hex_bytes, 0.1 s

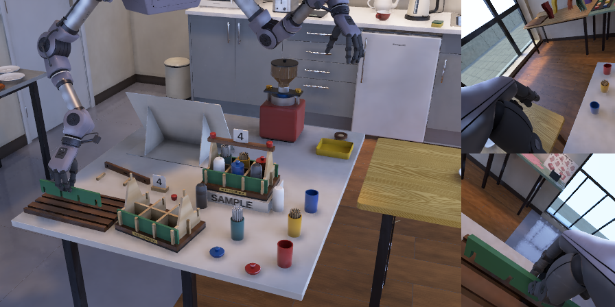R -544 857 1486, 0 100 0, -38 0 -93, 2, tips 14 37 124, 21 54 126, 5 54 125, -11 40 59, -27 38 54. L 375 488 1757, -18 98 -4, -54 -7 84, 96, tips 15 12 123, 26 -105 124, 5 -106 125, -16 -106 122, -40 -102 103. Base. Camera 966, 0 44 90, 100 1 0

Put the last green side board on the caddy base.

85D7DF6F0814801811FFF8008008008008008008008008007FF8037E97FF8027F2800800800800800800000800800800800800800800800800800800800800800800800800800
